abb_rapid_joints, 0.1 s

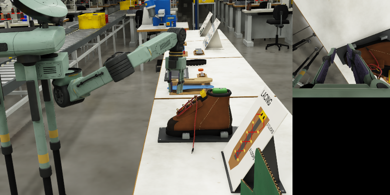R joints 49 114 -78 92 -66 107 -10, 712 -11 176, -6 -9 -99, 84 -54 0, 33. Torso joints 618. Base. Camera 463 -1659 647, 7 95 -29, 100 -8 -5
MoveAbsJ [49.4,114.2,-77.8,91.5,-66.0,106.5,-10.2], vmax, fine, tool0;
g_MoveTo 32.6;
Set_torso [617.8];
Set_base [0.0,0.0,0.0];

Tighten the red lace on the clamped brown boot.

MoveAbsJ [60.5,114.5,-72.2,93.2,-60.1,104.5,1.3], vmax, fine, tool0;
g_MoveTo 34.0;
Set_base [0.0,0.1,0.0];
